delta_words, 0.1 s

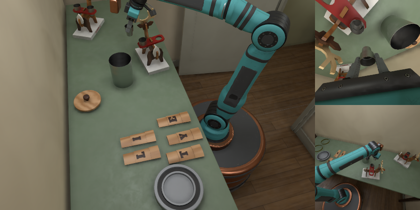R -142 663 1018, -36 93 4, -13 0 -99, 42. Camera 894, 0 78 62, 100 0 0

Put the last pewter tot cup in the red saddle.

R right 75 away 20 tipaway 1 cw 9 tipright 1 close 10
